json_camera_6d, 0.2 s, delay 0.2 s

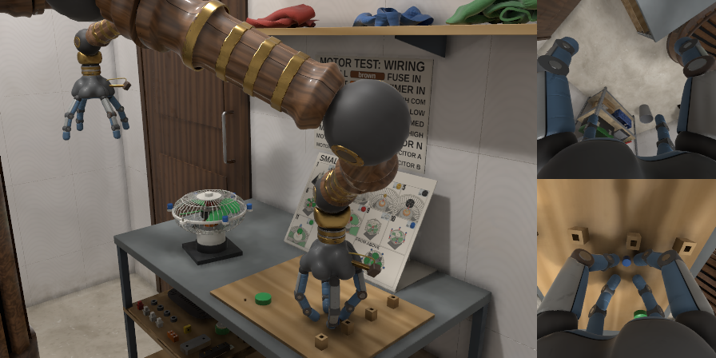R 136 300 1116, 1 96 28, -100 2 -1, 42, tips 0 -31 179, 31 0 179, 0 30 179, -30 0 179. L -568 -163 1661, 1 96 28, 77 17 -62, 195, tips 0 110 179, 110 0 179, 0 -110 179, -110 0 179. Base. Camera 634, -1 -96 -28
{"right": {"position": [0.136, 0.300, 1.116], "rotation": [0.019, 0.284, -0.959, -1.000, 0.017, -0.015], "gripper": 0.042, "thumb": [0.000, -0.031, 0.179], "index": [0.031, 0.000, 0.179], "middle": [0.000, 0.030, 0.179], "ring": [-0.030, 0.000, 0.179]}, "left": {"position": [-0.568, -0.163, 1.661], "rotation": [0.641, -0.223, 0.735, 0.768, 0.174, -0.617], "gripper": 0.195, "thumb": [0.000, 0.110, 0.179], "index": [0.110, 0.000, 0.179], "middle": [0.000, -0.110, 0.179], "ring": [-0.110, 0.000, 0.179]}, "base": [0.000, 0.000, 0.000]}

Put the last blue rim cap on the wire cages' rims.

{"right": {"position": [0.136, 0.301, 1.116], "rotation": [0.019, 0.282, -0.959, -1.000, 0.015, -0.015], "gripper": 0.027, "thumb": [0.000, -0.021, 0.178], "index": [0.022, 0.000, 0.177], "middle": [0.000, 0.022, 0.177], "ring": [-0.021, 0.000, 0.177]}, "left": {"position": [-0.568, -0.163, 1.661], "rotation": [0.640, -0.225, 0.734, 0.768, 0.173, -0.617], "gripper": 0.195, "thumb": [0.000, 0.110, 0.179], "index": [0.110, 0.000, 0.179], "middle": [0.000, -0.110, 0.179], "ring": [-0.110, 0.000, 0.179]}, "base": [0.000, 0.000, 0.000]}
